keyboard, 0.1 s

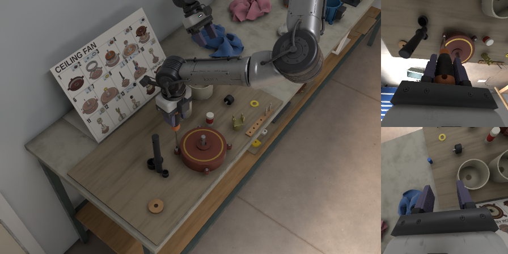R 61 926 1172, 48 75 -46, -68 0 -73, 50. L -48 892 766, 0 100 0, 69 0 72, 33. Base. Camera 1105, 0 78 63, 100 0 0

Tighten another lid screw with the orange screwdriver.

L> f1 x33
